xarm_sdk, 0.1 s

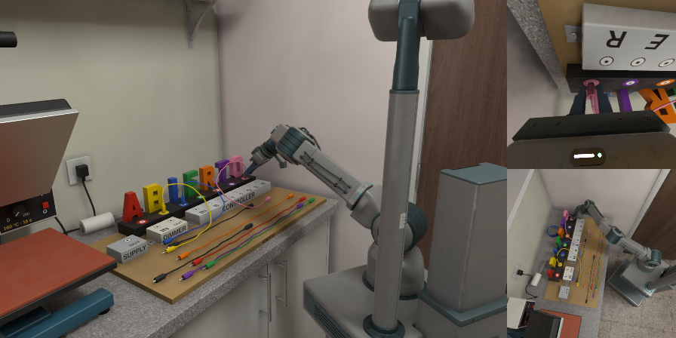R 825 111 83, 50 44 -74, -66 76 0, 20. Base. Camera -652 690 568, 89 -36 -29, -38 -92 -2
arm.set_servo_cartesian([824.7, 110.8, 82.9, 180.0, 42.0, -139.1])
arm.set_gripper_position(158)
base.move(0.0, 0.0, 0.0)

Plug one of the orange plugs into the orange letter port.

arm.set_servo_cartesian([792.7, 99.8, 113.1, 180.0, 39.9, -141.6])
